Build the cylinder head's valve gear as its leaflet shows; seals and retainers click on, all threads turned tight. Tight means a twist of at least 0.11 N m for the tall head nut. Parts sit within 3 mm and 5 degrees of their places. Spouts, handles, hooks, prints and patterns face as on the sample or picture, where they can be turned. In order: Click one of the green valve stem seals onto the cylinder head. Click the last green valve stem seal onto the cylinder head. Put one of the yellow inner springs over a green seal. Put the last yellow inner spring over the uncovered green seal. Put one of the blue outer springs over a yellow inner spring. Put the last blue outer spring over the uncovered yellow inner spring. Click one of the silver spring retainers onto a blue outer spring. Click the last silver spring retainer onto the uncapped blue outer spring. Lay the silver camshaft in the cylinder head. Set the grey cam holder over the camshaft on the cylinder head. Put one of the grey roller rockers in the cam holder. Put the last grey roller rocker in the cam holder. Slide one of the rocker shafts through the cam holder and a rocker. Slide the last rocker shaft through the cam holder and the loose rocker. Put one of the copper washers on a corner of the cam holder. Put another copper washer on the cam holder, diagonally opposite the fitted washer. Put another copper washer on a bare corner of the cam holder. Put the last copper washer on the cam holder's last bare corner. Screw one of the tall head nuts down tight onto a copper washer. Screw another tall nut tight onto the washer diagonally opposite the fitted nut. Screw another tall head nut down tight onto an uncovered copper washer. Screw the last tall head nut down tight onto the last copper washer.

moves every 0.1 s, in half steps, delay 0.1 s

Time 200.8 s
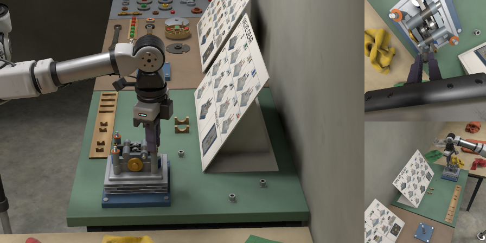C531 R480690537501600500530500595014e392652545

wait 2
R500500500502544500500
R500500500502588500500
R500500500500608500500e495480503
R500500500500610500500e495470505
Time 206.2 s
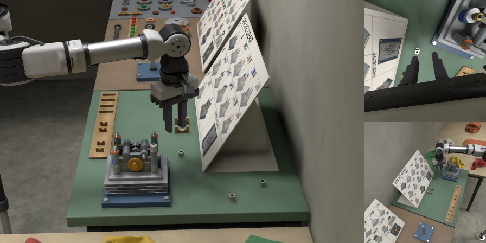C531 R493698570500600500425500434028e404643552

R516588539500398500500
R511576526502414500500
R506558515502436500500
R501532506500464500500
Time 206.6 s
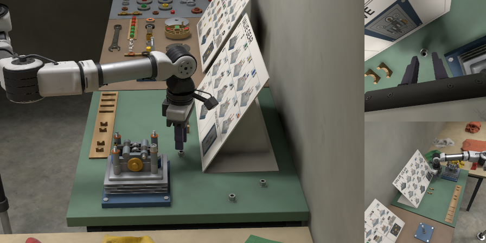C531 R496715577500600500482500402028e409654552

hold
R500500500
hold
R500502500
R500516500502502500500
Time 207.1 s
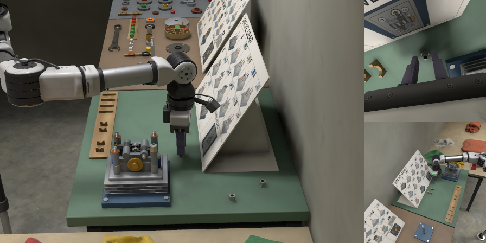C531 R496718577500600500492500400028e410657552

R498528500500504500472
R498524500500504500500
R500510500
hold
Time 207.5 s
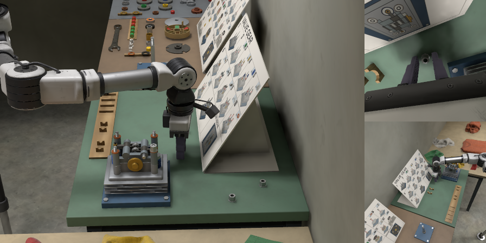C531 R496722577500600500490500400028e410658552

hold
hold
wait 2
R498486499500480500500
R493470496500458500500
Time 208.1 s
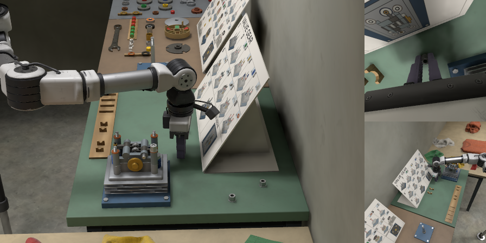C531 R496722577500600500490500401013e410659552

R483458490500438500500
R475452484500424500500
R470450481500416500500
R468452479500414502500
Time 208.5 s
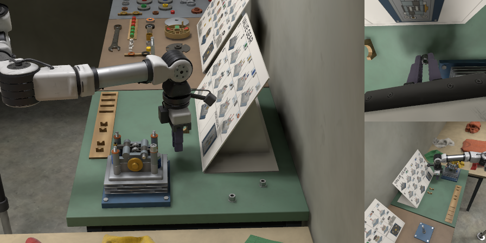C531 R493714575501600500531500405013e406655550

R466454480500414502500
R466456478500414502500
R463456476500414500500
R463458476500414500500
